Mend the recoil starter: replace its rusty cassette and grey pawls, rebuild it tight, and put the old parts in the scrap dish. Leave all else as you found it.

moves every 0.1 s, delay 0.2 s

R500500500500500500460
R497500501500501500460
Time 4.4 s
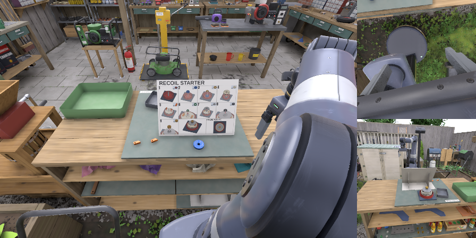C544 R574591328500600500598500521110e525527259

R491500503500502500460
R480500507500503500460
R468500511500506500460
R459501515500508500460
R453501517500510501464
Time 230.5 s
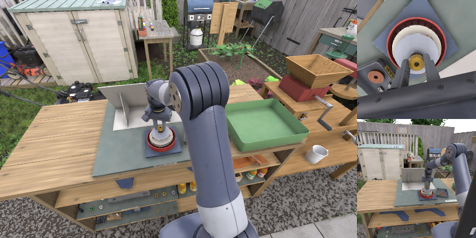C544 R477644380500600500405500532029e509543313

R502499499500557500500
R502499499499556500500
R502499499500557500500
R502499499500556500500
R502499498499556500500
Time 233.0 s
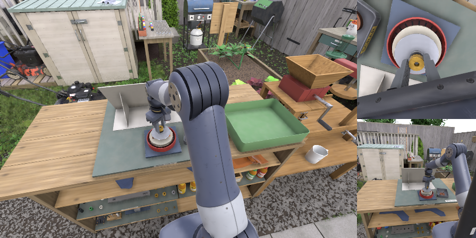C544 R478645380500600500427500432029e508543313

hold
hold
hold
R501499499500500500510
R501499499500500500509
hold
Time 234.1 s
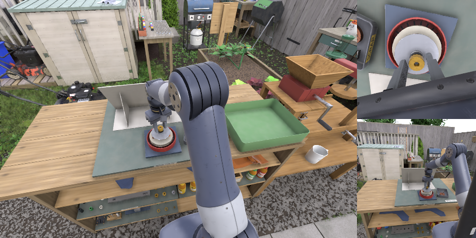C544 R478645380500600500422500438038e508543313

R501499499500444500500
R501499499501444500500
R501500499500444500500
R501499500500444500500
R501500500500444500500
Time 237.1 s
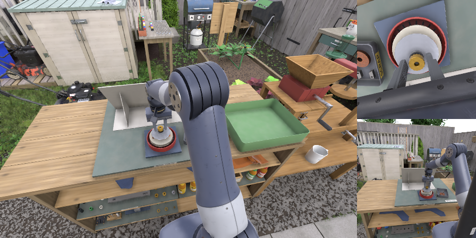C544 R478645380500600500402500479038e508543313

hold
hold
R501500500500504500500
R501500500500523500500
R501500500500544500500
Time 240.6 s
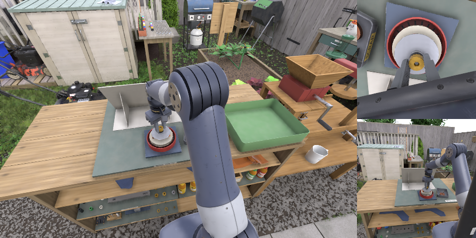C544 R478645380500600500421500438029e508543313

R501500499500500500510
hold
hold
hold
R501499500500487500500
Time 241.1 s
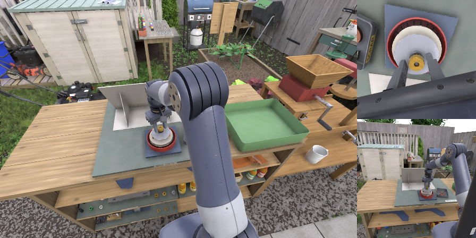C544 R478645380500600500420500440039e508543313

R500499500500465500500
R500499499500450500500
R501499499500445500500
R501499499500445500500
R501499500500444500500
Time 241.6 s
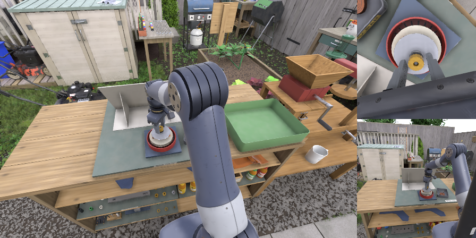C544 R477645380500600500463500407039e508543313

R501500500500443500500
R501500499500444500500
R501499499500444500500
R501499499500444500500
R501499499500444500500
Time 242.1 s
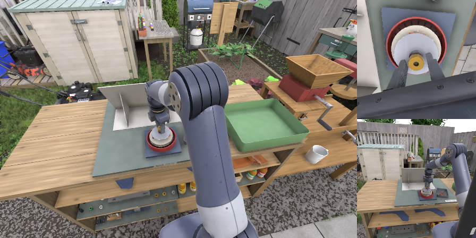C544 R478645380500600500562500421039e508543313

R501499499500444500500
R501499500500444500500
R501500500500444500500
R501500499500444500500
R501499499500444500500
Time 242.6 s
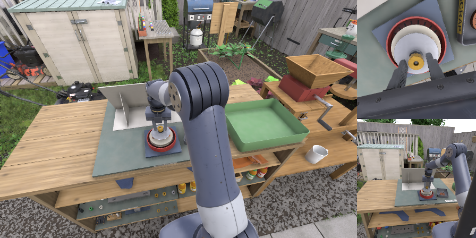C544 R478645380500600500599500514039e509543313

R501499499500444500500
R501499499500445500500
R500500499500444500500
R500499500500444500500
R501499500500444500500
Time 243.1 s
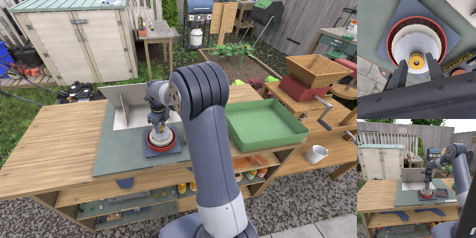C544 R478645380500600500538500593039e509543313

R501499499501444500500
R501500499501444500500
R501499499500444500500
R501499500500445500500
R501499500500445500500
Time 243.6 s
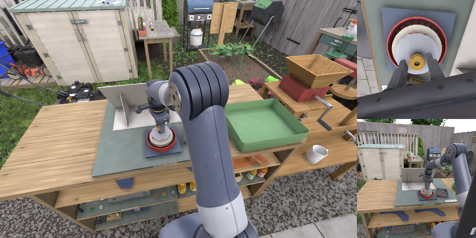C544 R478645380500600500439500579039e508543313

R501500499500444500500
R501500499500444500500
R501499499500456500500
R501499499500478500500
hold
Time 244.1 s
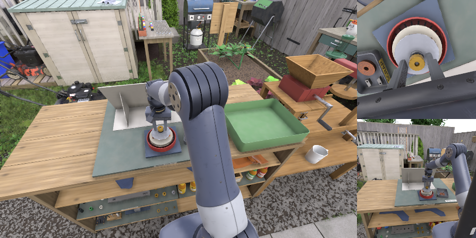C544 R478645380500600500401500489039e508543313

hold
R500499500500500501461
hold
hold
hold
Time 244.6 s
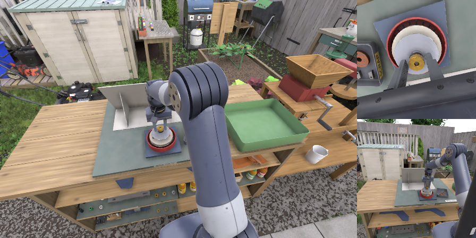C544 R477645380500600500402500478032e508543313

hold
hold
R501500499501513500500
R501500499500535500500
R501500499500550500500
R501500499500555500500
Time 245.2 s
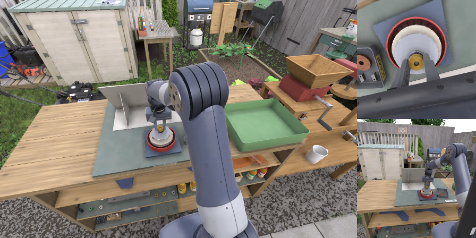C544 R477645380500600500400500493028e508543313

R501500499500557500500
R501500499500556500500
R501500499500555500500
R501500499499556500500
R501500499499556500500
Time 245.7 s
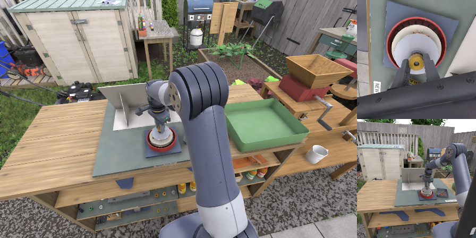C544 R477645380500600500442500581028e508543313

R502500499500556500500
R502500499500557500500
R501500498499556500500
R501500498500556500500
R501500498500557500500
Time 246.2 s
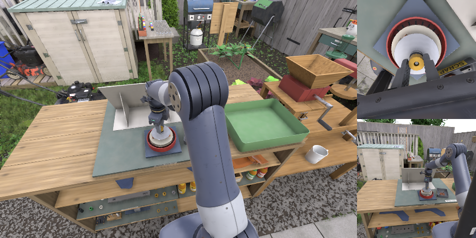C544 R478645380500600500541500591028e508543313

R501500498500556501500
R501500498500555501500
R501500498500556501500
R501500498499557501500
R501500498499557501500
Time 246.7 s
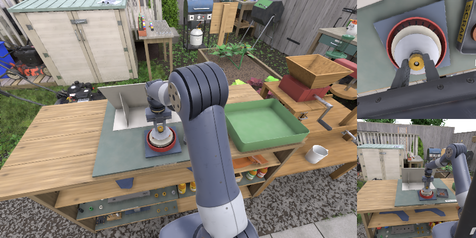C544 R477645380500600501599500510028e508543313

R501500498500556501500
R501500498500556501500
R501500498500556501500
R501500498500556501500
R501500498500556501500
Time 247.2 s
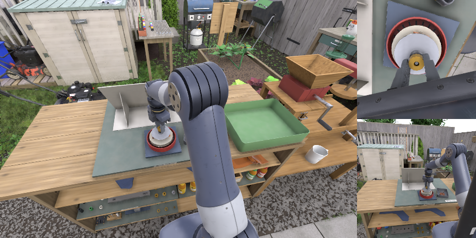C544 R478645380500600500559500419028e508543313

R501500498500556501500
R501500499500557500500
R501500499500556500500
R501500499500556500500
R501500499500544500500
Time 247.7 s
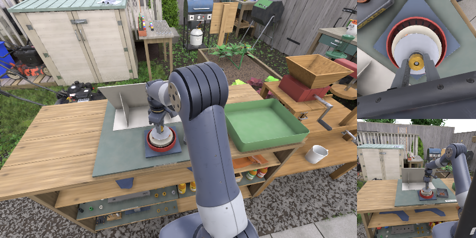C544 R478645380500600500460500409028e508543313

R501500499500521500500
hold
hold
R501500499500500500510
hold
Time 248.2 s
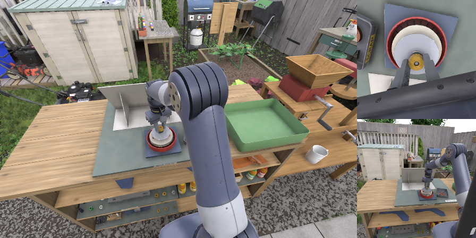C544 R478645380500600500420500439028e508543313

hold
hold
R501499499500496500500
R501499499500477500500
R501499499500456500500
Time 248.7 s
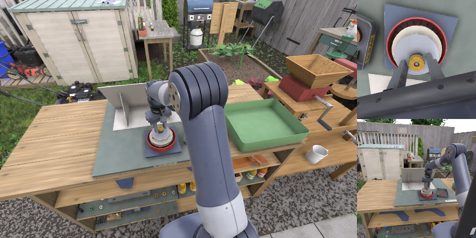C544 R478645380500600500421500439038e508543313

R500499500500446501500
R500499500500445501500
R501499500500444500500
R501499499500444500500
R501499499500444500500
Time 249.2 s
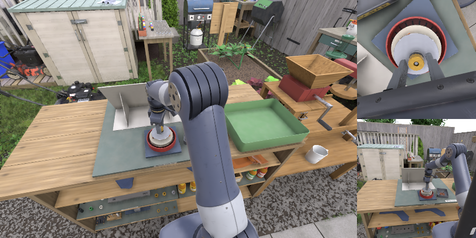C544 R477645380500600500493500400038e508543313

R501500499500444500500
R501500499500444500500
R501499499500444500500
R501499499500444501500
R501499499500444501500
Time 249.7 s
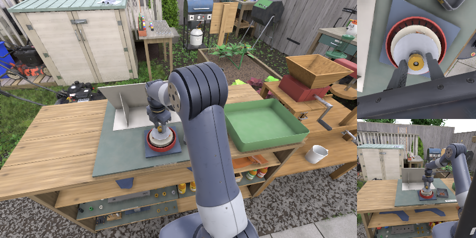C544 R478645380500600500583500444038e508543313

R501499500500445500500
R501499500501444500500
R501500499500443500500
R501499499500448500500
R500499500500468500500
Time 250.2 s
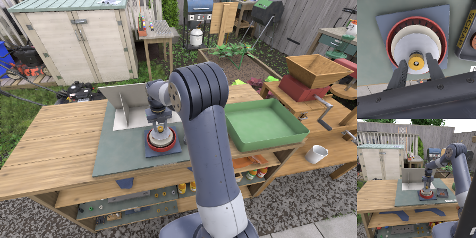C544 R478645380500600500590500544038e508543313

R501499499500488500500
R501500499
R501500499500500500462
hold
hold
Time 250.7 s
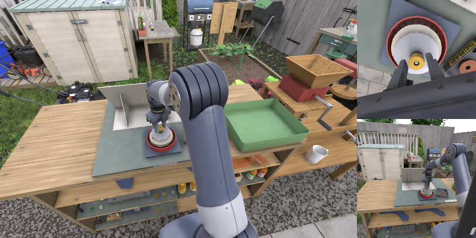C544 R478645380500600500566500575038e508543313

hold
R500499499500504500500
R501499499500523500500
R501499499500544500500
R501499499500553500500
